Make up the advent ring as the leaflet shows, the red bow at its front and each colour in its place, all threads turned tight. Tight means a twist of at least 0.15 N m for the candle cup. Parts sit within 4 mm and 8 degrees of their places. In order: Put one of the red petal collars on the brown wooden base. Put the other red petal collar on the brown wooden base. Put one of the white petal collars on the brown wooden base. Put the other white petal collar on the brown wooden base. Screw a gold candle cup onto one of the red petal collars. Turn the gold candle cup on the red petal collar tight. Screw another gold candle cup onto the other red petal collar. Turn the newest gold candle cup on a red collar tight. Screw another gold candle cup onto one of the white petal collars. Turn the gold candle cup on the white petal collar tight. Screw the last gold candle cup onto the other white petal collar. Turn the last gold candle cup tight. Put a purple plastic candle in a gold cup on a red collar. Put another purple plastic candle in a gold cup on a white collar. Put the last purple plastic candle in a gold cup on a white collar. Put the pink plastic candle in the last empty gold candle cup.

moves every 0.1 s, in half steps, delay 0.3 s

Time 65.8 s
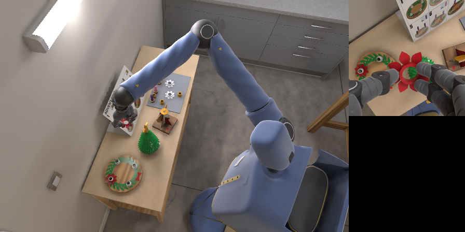C561 R433799398490599509573501568025t500476676i515524678m485523678e529681445

R499616425501486502500
R506620435500488500500
R511622446501488497500e446576471
R514626454502490489500e443580459
R516626460505490482500e440584444
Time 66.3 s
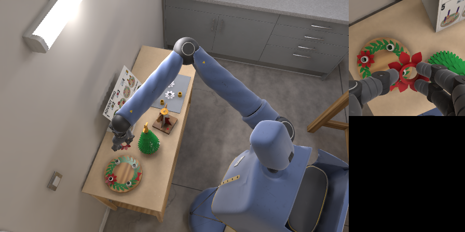C561 R431827377489599509564501577025t500476676i515524678m485523678e512699437

R521626466504494478500e443590442
R522616475505498479500
R520594484504500485500
R514568493
R508536497
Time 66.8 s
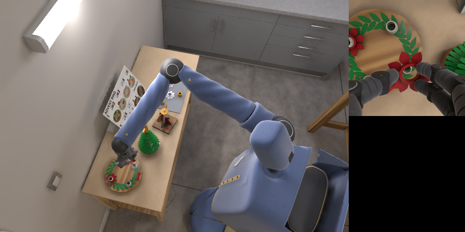C561 R435860367502599511557490581025t500476676i515524678m485523678e498720424

R504514499500500500500
hold
hold
hold
R501500497
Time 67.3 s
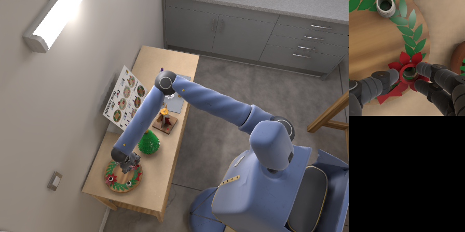C561 R437873366508599512557486581025t500476676i515524678m485523678e495728421

R502502496502500499500
R502504496503502498500
R502506496
R501508497
R501512497
R502516499
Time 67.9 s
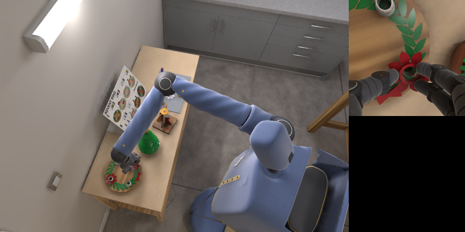C561 R438874366509599513557484580025t500476676i515524678m485523678e494729419

R502520499
R502520499
R502518499
hold
R501502497
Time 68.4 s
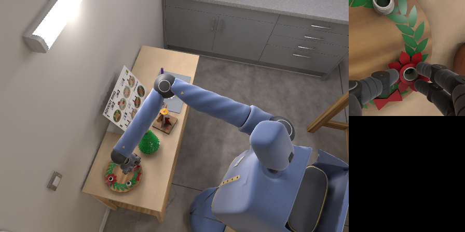C561 R438878366509599513557484580025t500476676i515524678m485523678e493732419

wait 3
Rt500504498i500496498m500496498
Rt500497499i500502499m500502499
Rt500493500i500506500m500506500
Rt500492501i500507500m500507500
Rt500492501m500507500
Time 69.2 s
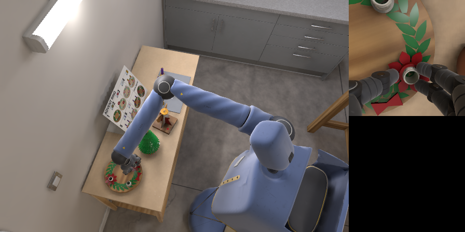C561 R438880366509599513557484580026t500476676i515524678m485524678e493733419

Rt500496501i500503500m500503500
Rt500499500
R502494499
R502478499t500501500
R499456498
